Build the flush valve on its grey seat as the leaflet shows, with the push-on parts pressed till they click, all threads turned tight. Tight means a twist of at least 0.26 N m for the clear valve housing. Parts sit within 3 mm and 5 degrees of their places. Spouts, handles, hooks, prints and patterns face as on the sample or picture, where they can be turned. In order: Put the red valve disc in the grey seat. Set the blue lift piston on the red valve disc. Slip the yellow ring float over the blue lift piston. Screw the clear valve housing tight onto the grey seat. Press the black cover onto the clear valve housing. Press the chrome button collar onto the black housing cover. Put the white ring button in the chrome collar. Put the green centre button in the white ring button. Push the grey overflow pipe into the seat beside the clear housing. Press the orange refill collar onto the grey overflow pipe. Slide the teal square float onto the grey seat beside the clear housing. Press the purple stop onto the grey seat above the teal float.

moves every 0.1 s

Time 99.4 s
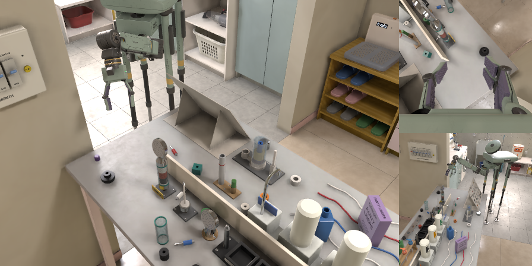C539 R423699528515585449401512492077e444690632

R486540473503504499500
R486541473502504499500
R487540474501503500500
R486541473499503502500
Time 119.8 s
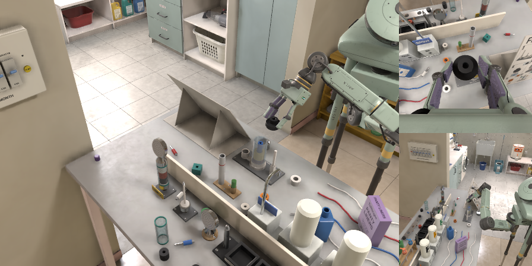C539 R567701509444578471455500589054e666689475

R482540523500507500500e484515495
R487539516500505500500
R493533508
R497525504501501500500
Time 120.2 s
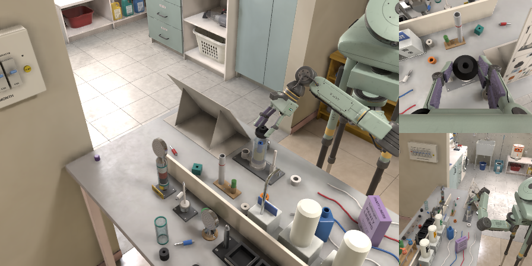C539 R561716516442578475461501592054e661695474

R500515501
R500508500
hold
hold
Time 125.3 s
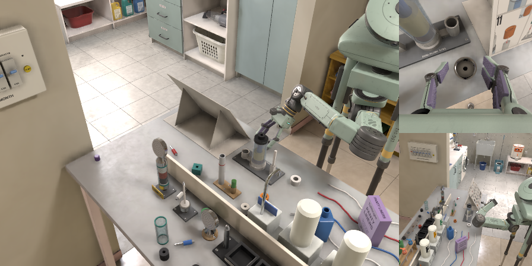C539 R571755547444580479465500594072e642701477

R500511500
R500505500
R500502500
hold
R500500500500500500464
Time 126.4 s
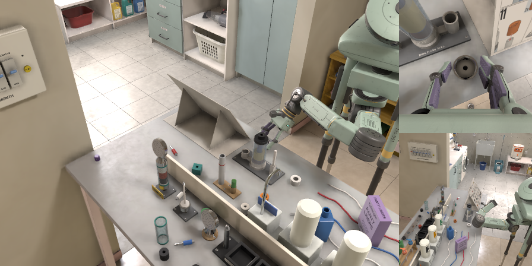C539 R571759547444580479465500594056e641703476

hold
hold
hold
hold
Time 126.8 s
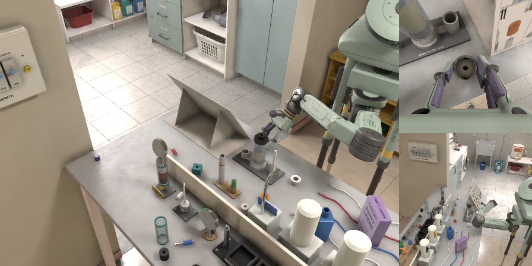C539 R571759546444580479465500594049e641703476

hold
hold
hold
R500491500
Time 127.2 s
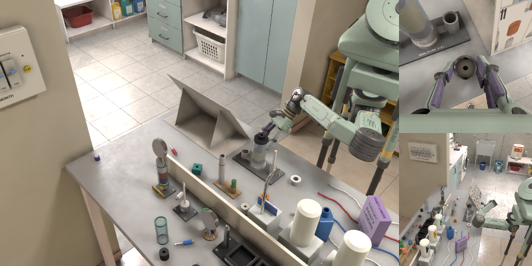C539 R571759546444580479465500594048e641703476

R500480500
R500465499
R499454497
R498447495
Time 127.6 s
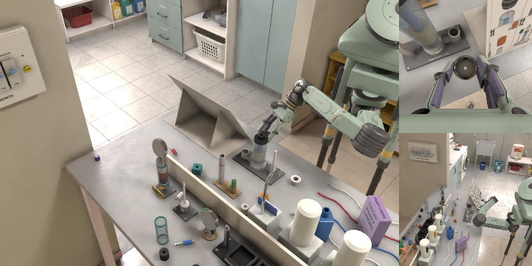C539 R571744546444580479465500594048e644697477

R497446493
R496447489
R494450484e510492500
R491453476500501500500
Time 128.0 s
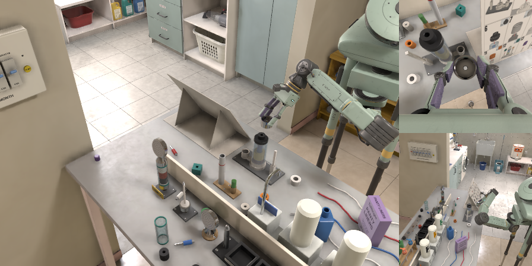C539 R570724542444580479465500594048e649691478

R489460469
R486472460
R484486456500500501500
R485500458
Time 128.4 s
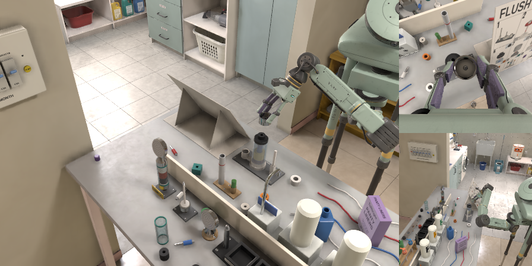C539 R563708525444581481467500594048e655693476

R489511468499500501500
R494515483e504516493
R498514495e501512495
R500509500500500500500
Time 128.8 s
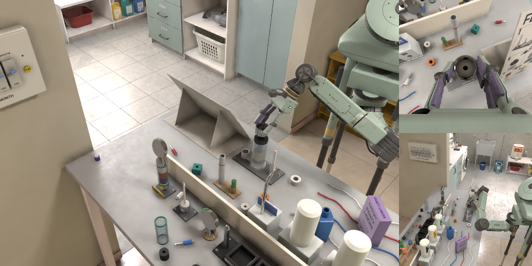C539 R560713516443580480467500594048e657700473

hold
hold
hold
R500504501
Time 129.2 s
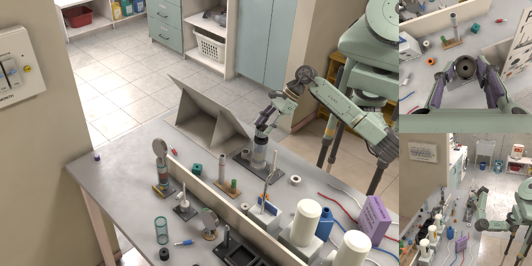C539 R560714516444580480467500594048e657700472

R500509501
R500512500
R500512500
R500512500
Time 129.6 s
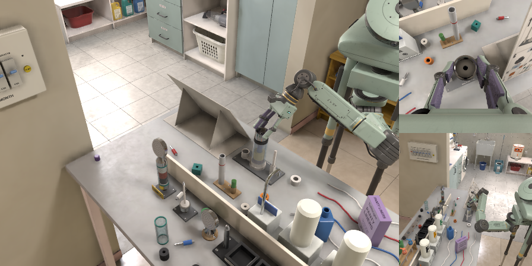C539 R560719516443580480467500594048e657702472

R500512500
R499515500
R499518500
R498518500
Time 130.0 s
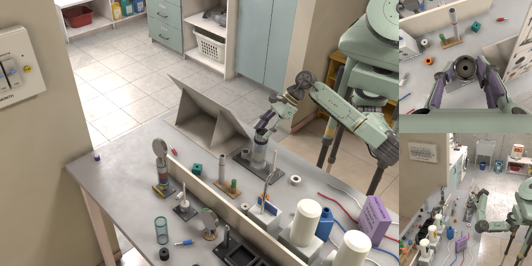C539 R560719516442579479467500594048e658703471

hold
hold
R499508500
R499500500
R500498501
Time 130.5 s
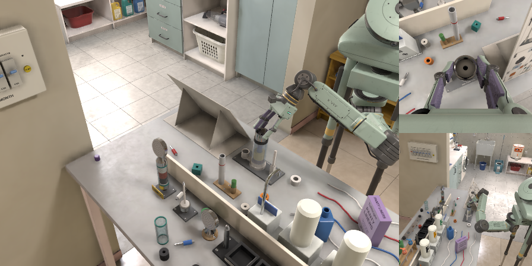C539 R560719516443580480467500594048e658702472

R500498501
hold
hold
R500499501500500500512
hold
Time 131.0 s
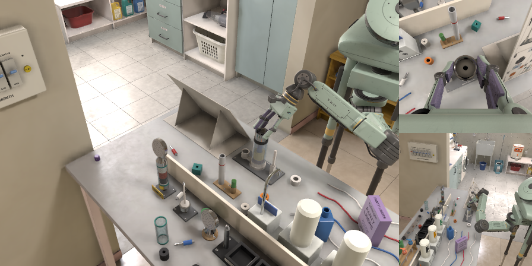C539 R560719516443580480467500594048e658702472

R500500500
hold
hold
hold
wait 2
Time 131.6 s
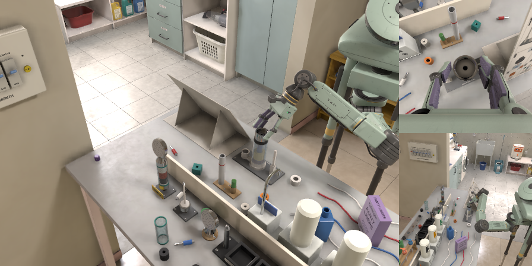C539 R560719516443580480467500594061e658702472

R504494502
R508487503
R511482500501499498500
R512481495502498497500
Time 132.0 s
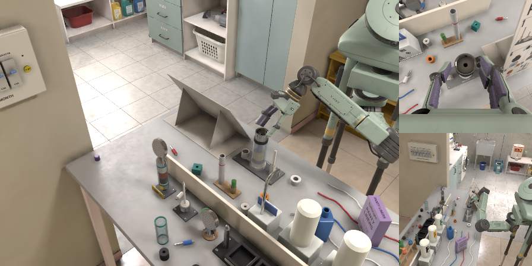C539 R563715517444581480466500594061e659699472

R518485488504496494500
R525492481505493490500
R529501477506491488500e513500498
R530510477507491488500e521497499
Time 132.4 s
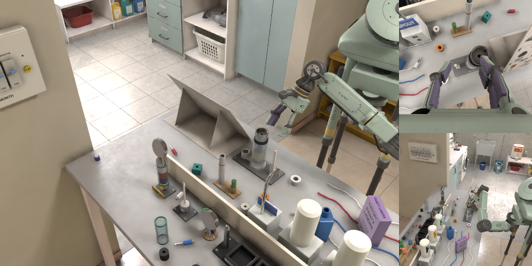C539 R573711509457588482457498590061e664697472

R531519477507491487500e529493501
R532525477506490487500
R529532478506491488500
R524538481506493490500e526504499
